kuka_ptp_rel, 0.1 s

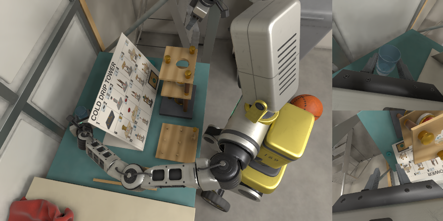R joints 123 57 -82 107 -78 101 -138, 427 -239 369, 40 7 -91, -18 98 0, 44. L joints 70 35 -79 42 -43 28 -65, 729 268 77, 76 -48 -44, -53 -85 1, 52. Torso joints 285. Base. Camera 112 405 971, 28 -36 -89, -85 -53 -5

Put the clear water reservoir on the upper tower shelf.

R: PTP_REL {A1 -0.03, A2 -0.03, A3 -0.02, A4 -0.05, A5 -0.02, A6 -0.02, A7 -0.02}
L: PTP_REL {A1 1.18, A2 0.46, A3 -0.52, A4 0.55, A5 -0.48, A6 0.85, A7 1.11}
L: GRIP(41.9)
